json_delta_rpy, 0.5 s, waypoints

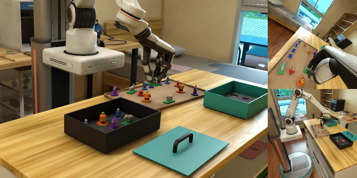R 532 -16 954, 1 5 -100, 24 97 5, 8, tips 21 50 176, 34 79 178, 9 80 178, -14 58 81, -31 58 74. Base. Camera 1317 -1050 1314, -62 72 -31, 74 67 6

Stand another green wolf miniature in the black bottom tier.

{"arm": {"position": {"x": 30.5, "y": -111.9, "z": 8.6}, "rotation": {"roll": -0.5, "pitch": 0.0, "yaw": -20.9}, "grip": 0.00, "thumb": {"thumb_x": 0.0, "thumb_y": 7.0, "thumb_z": -2.0}, "index": {"index_x": -0.2, "index_y": -3.0, "index_z": -1.5}, "middle": {"middle_x": -0.4, "middle_y": -2.3, "middle_z": -1.5}, "ring": {"ring_x": 0.0, "ring_y": 2.0, "ring_z": -2.0}, "little": {"little_x": 0.0, "little_y": 1.0, "little_z": -1.0}}, "base": {"forward": -0.1, "left": 0.0, "turn_left": 0.0}}
